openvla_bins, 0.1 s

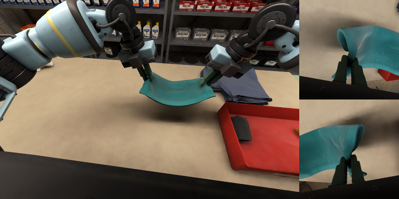R 200 -58 420, -32 54 78, 93 33 15, 10. L -6 -81 437, 31 63 71, 94 -8 -34, 10. Base. Head 7 52. Camera 1330, 0 -62 -78

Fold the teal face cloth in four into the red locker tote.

128 128 128 128 128 128 14 128 128 128 128 128 128 12 126 113 128 128 128
